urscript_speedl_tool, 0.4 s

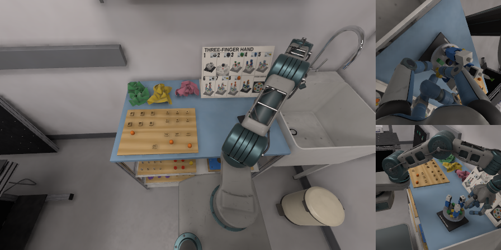R 420 598 542, -25 91 -33, -94 -31 -12, 0, tips 0 -32 158, 14 0 159, 0 -24 98, -14 0 159. Base. Head -2 57. Camera 731, 0 83 55, 100 0 0

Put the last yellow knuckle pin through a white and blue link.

speedl(in_tool([0.001, 0.019, 0.012, -0.14, 0.00, 0.00]), a=5)
rq_move(255)
set_thumb([0.000, 0.000, 0.000])
set_index([0.000, 0.000, 0.000])
set_middle([0.000, 0.000, 0.000])
set_ring([0.000, 0.000, 0.000])
set_base([0.000, 0.000, 0.000])
set_head([0.00, 0.00])
